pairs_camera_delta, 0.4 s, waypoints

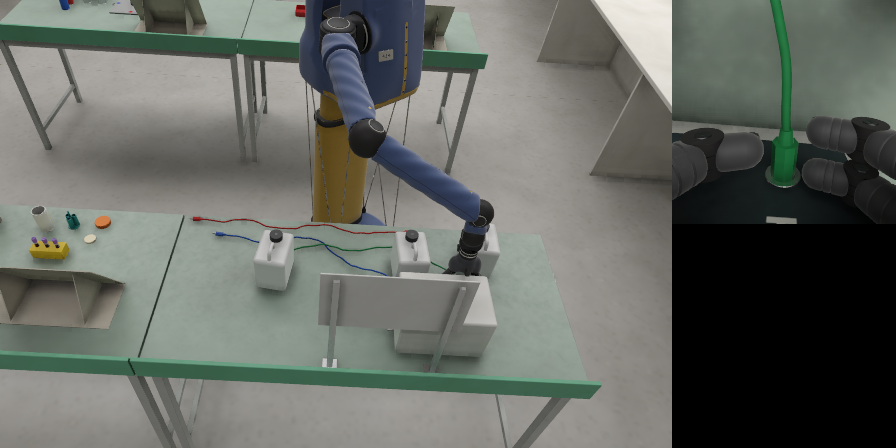R 438 239 1878, -5 77 64, 100 3 3, 26, tips 0 -25 159, 15 23 160, -15 23 160. Base. Camera 1577, 5 -69 -73

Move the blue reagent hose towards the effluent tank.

position x=-17 y=-74 z=-40 rotation rx=+0.6 ry=+3.5 rz=+3.1 grip=-1 thumb thumb_x=+0 thumb_y=+0 thumb_z=+0 index index_x=+0 index_y=+0 index_z=+0 middle middle_x=+0 middle_y=-1 middle_z=+0 | base forward=+0 left=+0 turn_left=+0.0
